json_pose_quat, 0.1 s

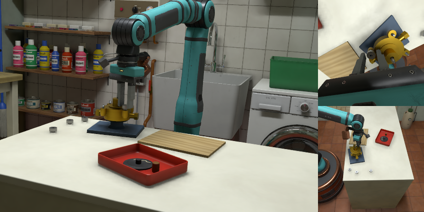R 548 38 103, 0 0 -100, -13 -99 0, 31. Camera 1495 763 351, -83 -52 -21, -54 84 6
{"arm": {"position": [0.548, 0.038, 0.103], "rotation": [0.001, 0.998, -0.067, -0.002], "gripper": 0.031}}

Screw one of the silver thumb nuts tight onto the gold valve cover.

{"arm": {"rotation": [0.001, 0.986, -0.166, -0.003], "gripper": 0.000}}
